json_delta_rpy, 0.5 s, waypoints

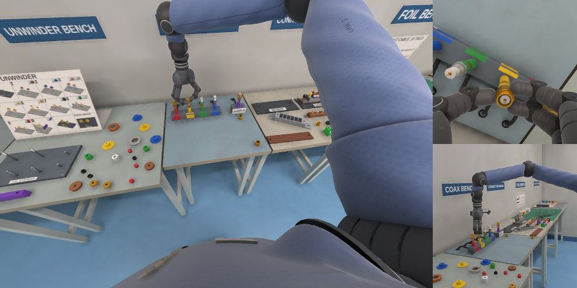R 837 12 105, 0 0 -100, -42 91 0, 15, tips 0 -22 159, 15 16 160, -15 15 159. Base. Camera 134 -18 563, 63 -12 -77, -18 -98 0

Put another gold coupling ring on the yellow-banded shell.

{"arm": {"position": {"x": -2.3, "y": 1.9, "z": -0.5}, "rotation": {"roll": -0.6, "pitch": -0.2, "yaw": -56.5}, "grip": 0.00, "thumb": {"thumb_x": 0.0, "thumb_y": 6.7, "thumb_z": -2.2}, "index": {"index_x": 0.0, "index_y": -7.1, "index_z": -4.1}, "middle": {"middle_x": 0.0, "middle_y": -5.1, "middle_z": -2.0}}, "base": {"forward": -0.1, "left": 0.0, "turn_left": 0.0}}
